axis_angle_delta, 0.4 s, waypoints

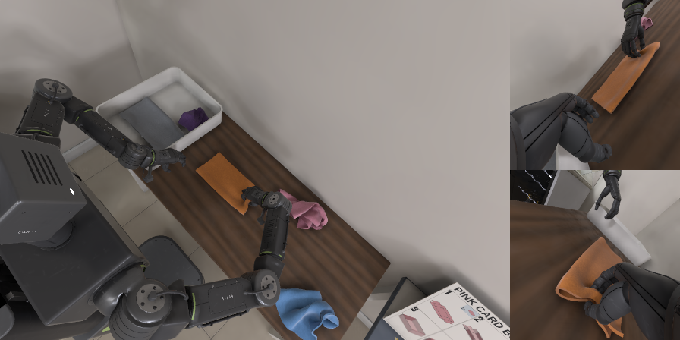R 522 -116 815, -1 9 -100, -4 100 9, 17, tips 13 30 102, 17 58 105, 3 60 104, -11 58 102, -23 60 92. L 387 168 886, 12 -3 -99, -96 25 -12, 45, tips 12 -10 104, 18 -68 105, 3 -68 105, -11 -69 102, -24 -70 92. Base. Camera 188 -304 1828, 40 24 -89, 70 -70 13

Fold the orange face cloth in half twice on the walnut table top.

right position: -0.1 0.7 0.0; rotation: -0.33 0.94 0.02 0.1; gripper: 0.0; thumb: 0.0 0.7 -0.1; index: 0.0 -0.9 -0.1; middle: 0.0 -0.7 0.0; ring: 0.0 -0.7 0.0; little: 0.0 -0.7 0.0
left position: 0.0 0.0 0.0; gripper: 4.6; thumb: 0.0 -0.1 0.0; index: 0.0 0.1 0.0; middle: 0.0 0.0 0.0; ring: 0.0 0.0 0.0; little: 0.0 0.1 0.0
base: 0.0 0.0 0.0
